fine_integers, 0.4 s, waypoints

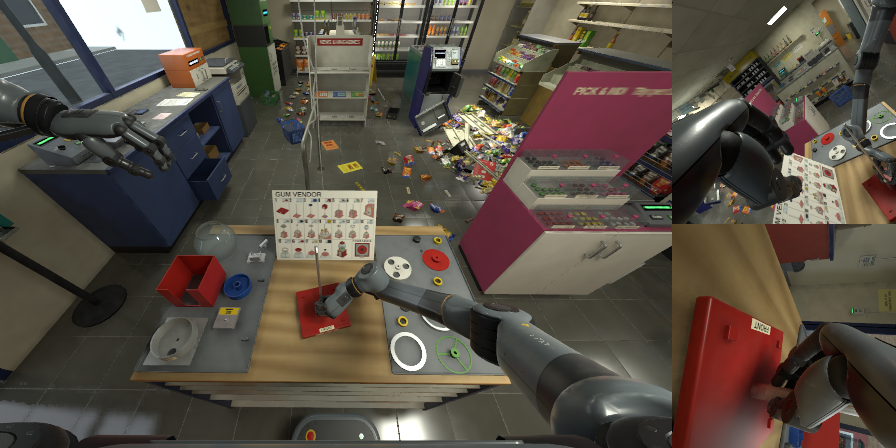R 471 45 56, 37 61 -70, -86 51 -1, 11, tips 17 29 123, 24 56 125, 6 57 124, -13 41 64. L 519 361 572, 9 -39 -91, -19 90 -40, 24, tips 17 -26 124, 25 -67 124, 6 -67 125, -13 -40 67. Base. Head 0 46. Camera 129 -1 812, 70 0 -72, 0 -100 0
47079,4546,5588,-11924,20875,4862,1070,1674,2937,12318,2429,5598,12483,560,5717,12411,-1321,4084,6405,51879,36116,57159,-3115,30123,-6344,2434,1693,-2646,12351,2539,-6744,12431,560,-6717,12455,-1313,-4048,6660,0,0,0,-1,8016

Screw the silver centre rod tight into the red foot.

47238,4732,5584,-10127,21649,4111,0,1982,5681,11318,2335,4056,11858,560,4471,11747,-1322,4062,5973,52004,36195,57091,-3119,30131,-6351,2491,1698,-2682,12379,2556,-6726,12427,560,-6712,12458,-1329,-3994,6618,0,0,-4,4,8015
